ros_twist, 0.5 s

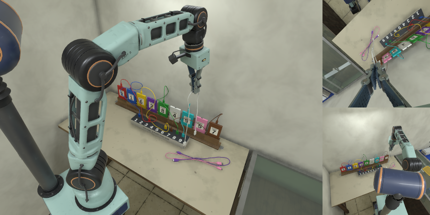R 505 -59 450, 21 -5 -98, 19 98 -1, 2. Base. Camera -70 -405 865, 57 53 -62, 70 -71 3

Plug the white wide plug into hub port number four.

twist: {linear: {x: 0.000, y: 0.000, z: 0.000}, angular: {x: 0.00, y: 0.00, z: 0.00}}
gripper: {position: 0.000}
cmd_vel: {linear: {x: 0.000, y: 0.000}, angular: {z: 0.000}}
